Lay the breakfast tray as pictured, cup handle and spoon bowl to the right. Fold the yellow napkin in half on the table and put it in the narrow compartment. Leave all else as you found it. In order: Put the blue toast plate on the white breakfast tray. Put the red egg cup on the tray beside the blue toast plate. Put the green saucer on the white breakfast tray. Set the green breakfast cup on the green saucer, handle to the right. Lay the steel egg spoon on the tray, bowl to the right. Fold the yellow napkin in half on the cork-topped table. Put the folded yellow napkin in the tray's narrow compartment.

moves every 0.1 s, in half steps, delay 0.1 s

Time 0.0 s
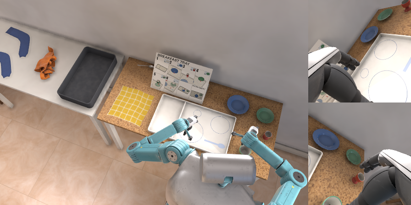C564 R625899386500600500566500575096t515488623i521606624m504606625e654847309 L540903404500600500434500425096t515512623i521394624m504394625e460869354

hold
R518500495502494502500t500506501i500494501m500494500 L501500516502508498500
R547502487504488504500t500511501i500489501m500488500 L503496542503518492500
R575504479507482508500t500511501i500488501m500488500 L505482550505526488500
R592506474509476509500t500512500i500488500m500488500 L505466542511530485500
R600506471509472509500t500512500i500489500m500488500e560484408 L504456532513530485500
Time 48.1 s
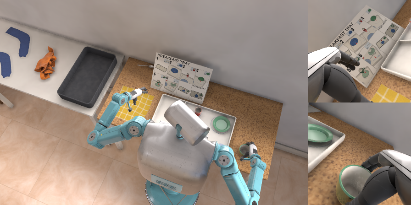C564 R633950379476595521545491589087t515492624i521594626m504593625e605887285 L458914464518597518431526433096t515512623i521394624m504394625e398885379

Ri500496500m500495500
Ri501501500m500495500
Rm500495500
Ri500502500m500499500
Rt500510502i500494500m500498499
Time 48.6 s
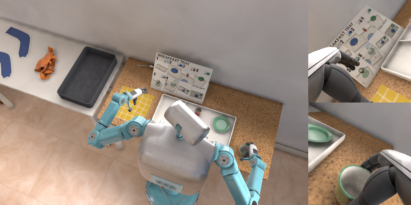C564 R633950379476595521545491589083t515492624i521592626m504587625e605887285 L458914464518597518431526433096t515512623i521394624m504394625e398885379

Rt500525503i499484500m500494499
Rt501539501i499476498m500488498
Rt502537499i499476498m500487498
Rt502535497i499473497m500484498
R500496500m500484497
R500480500
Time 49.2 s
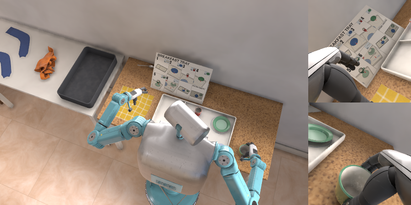C564 R633951379476595521545491589067t516504626i521587626m504585625e605887285 L458914464518597518431526433096t515512623i521394624m504394625e398885379

R499462502t501534497
R496444507500498500500
R490434518500494500500
R472450545500484500500
R458476572500474500500
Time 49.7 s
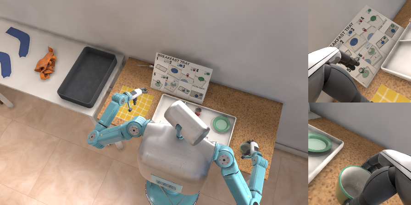C564 R632939381476595521543491590067t515504626i521586626m504584625e607884284 L458914464518597518431526433096t515512623i521394624m504394625e398885379

R450490586502470501500
R449496588502472501500
R448496587500472500500
R448496587500470500500
R446496588500470500500e538532595
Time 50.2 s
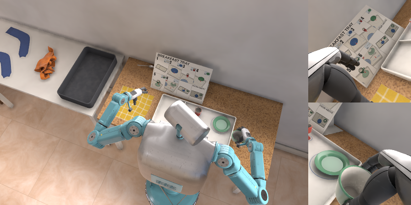C564 R619936402471595514519492598067t515504626i521586626m504584625e622888300 L458914464518597518431526433096t515512623i521394624m504394625e398885379

R448496587502470501500t500534497e521540599
R449496585502472501500
R453496581502474501500
R461496564502478501500
R472496545502484501500
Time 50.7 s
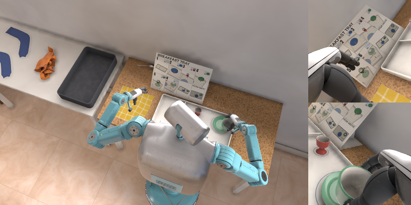C564 R605936425469595505492492599067t514503626i521586626m504584625e628897327 L458914464518597518431526433096t515512623i521394624m504394625e398886379

R483498523
R494498508501498498500
hold
hold
hold
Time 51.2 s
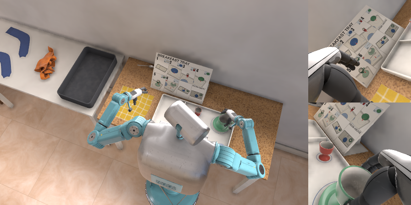C564 R601935431469595504485491598067t514503626i521586626m504584625e627899334 L458914464518597518431526433096t515512623i521394624m504394625e398886379

hold
R501500498
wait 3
R500522500
R500544500
R501548498
R500538500
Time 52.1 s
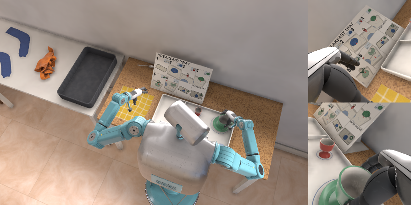C564 R601941431468595504485491598067t514503626i521586626m504584625e625901334 L458914464518597518431526433096t515512623i521394624m504394625e398886379

R500530500
R500524500
R500514500
hold
hold
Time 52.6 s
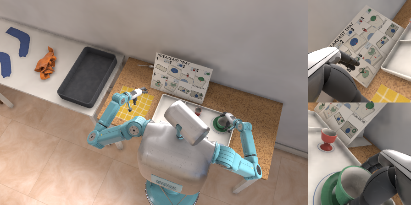C564 R601948431468595504485491598067t514503626i521586626m504584625e623902334 L458914464518597518431526433096t515512623i521394624m504394625e398886379

R500500500t501526499i500481498m501489498
Rt500509501i500494500m500496500
Rt500499500i500501500m500501500
Rt500499500i500501500m500501500
Rt500499500i500502500m500502500
Rt500499501i500502500m500502500
Rt500495500i500507500m500507500
Rt501490498i500514499m500516500
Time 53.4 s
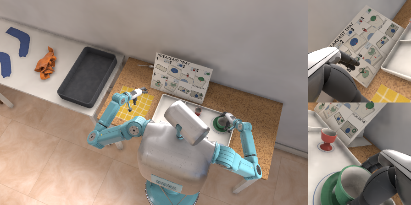C564 R601948431468595504485491598076t514498626i521590626m504587625e623902334 L458914464518597518431526433096t515512623i521394624m504394625e398886379

Rt501489497i500514499
Ri500507500
R500496500t501497499
R500480500t500501500
R501460498t500503501
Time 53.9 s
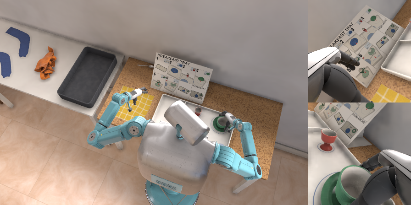C564 R601947431468595504485491598096t515487623i521602626m504602625e623902334 L458914464518597518431526433096t515512623i521394624m504394625e398886379

R504440498500502500500t500503501i500501500
R507430498503508500500
R515444492507518498500
R523466485511528496500
R527478484514534493500e479508448
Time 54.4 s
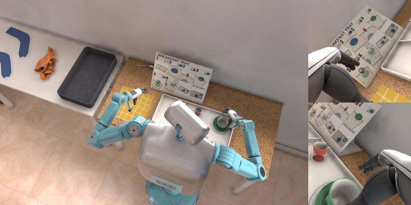C564 R604932430470595510495488599096t515491624i521602625m504603625e627898331 L458914464518597518431526433096t515512623i521394624m504394625e398886379

R529482485514534493500
R527482486512534492500
R523484488512532492500
R515490492507520495500
hold
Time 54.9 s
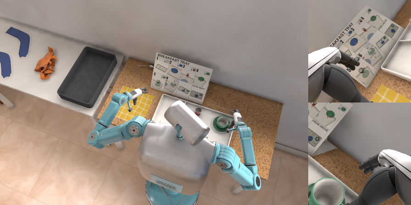C564 R611927426482594529523476594096t515491624i521602625m504603625e620902319 L458914464518597518431526433096t515512623i521394624m504394625e398886379

hold
hold
B500501501
B501506509
B503515523
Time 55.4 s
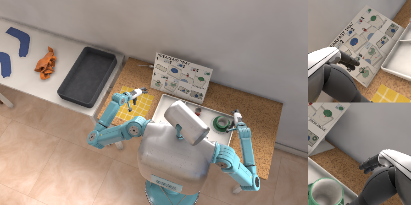C564 R611927427483594529524476594096t515491624i521602625m504603625e618903319 L458914464518597518431526432096t515512623i521394624m504394625e398886379

B504525539
B505534553
B505540562
B506543566
B506542565
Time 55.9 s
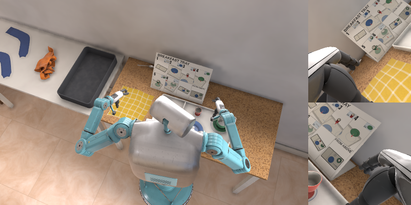C564 R575927455477594524503476597096t515491624i521602625m504603625e605903351 L417914459514597522447526419096t515512623i521394624m504394625e376886362

B505538560
B504533551
B504525538
B502514523
B501505510
